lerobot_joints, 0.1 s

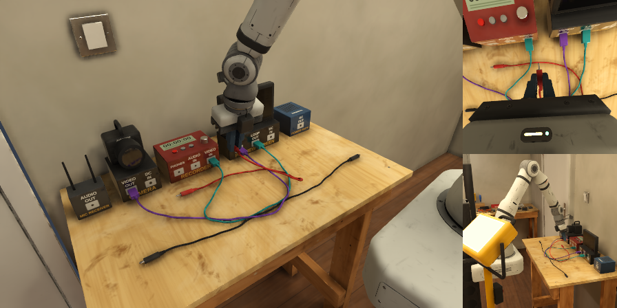R joints -19 30 118 -22 20 47, 552 137 117, 26 -5 -97, -15 -99 1, 10. Torso joints 547. Base. Camera 36 528 500, 68 -50 -53, -62 -78 -6
{"j1.pos": -18.8, "j2.pos": 29.6, "j3.pos": 118.3, "j4.pos": -22.1, "j5.pos": 20.2, "j6.pos": 47.4, "grip.pos": 9, "t1.pos": 546.9, "forward.pos": 0.0, "left.pos": 0.0, "turn_left.pos": 0.0}

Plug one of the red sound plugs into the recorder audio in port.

{"j1.pos": -22.0, "j2.pos": 36.1, "j3.pos": 111.7, "j4.pos": -21.6, "j5.pos": 20.1, "j6.pos": 48.0, "grip.pos": 0, "t1.pos": 546.8, "forward.pos": 0.2, "left.pos": 0.0, "turn_left.pos": 0.0}
